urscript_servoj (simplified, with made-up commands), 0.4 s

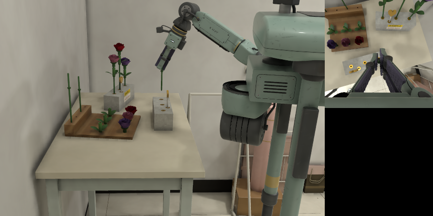R joints 107 102 -62 82 -74 93 -15, 544 -493 220, 44 -4 -89, -6 -100 1, 4. Torso joints 607. Base. Camera 306 953 531, 15 -93 -32, -99 -16 2
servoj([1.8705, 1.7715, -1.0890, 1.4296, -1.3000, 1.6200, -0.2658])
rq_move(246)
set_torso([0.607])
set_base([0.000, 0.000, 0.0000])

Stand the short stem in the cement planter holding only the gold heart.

servoj([1.8989, 1.7108, -1.1250, 1.5033, -1.3367, 1.5703, -0.2551])
rq_move(254)
